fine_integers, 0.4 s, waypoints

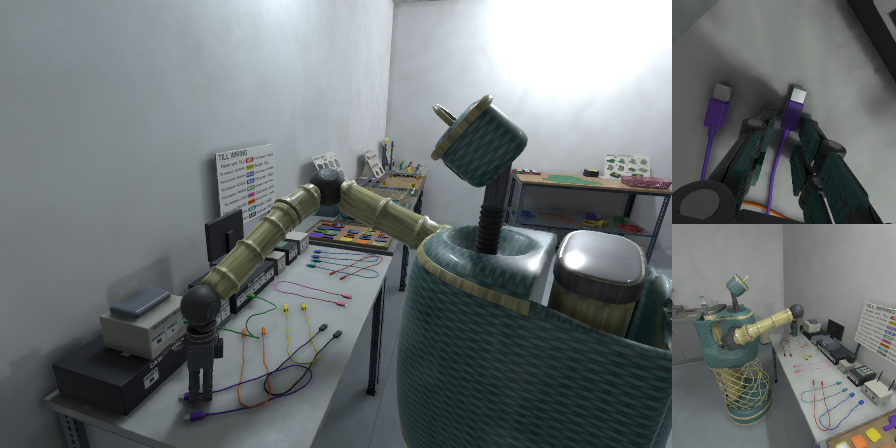R 559 349 821, 5 7 -100, 82 -57 0, 26. Base. Camera -106 699 1474, 58 -76 -31, -79 -61 2
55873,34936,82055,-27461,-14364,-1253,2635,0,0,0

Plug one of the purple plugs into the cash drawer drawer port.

55938,34896,81433,-27483,-14391,-1365,0,-2,1,-2
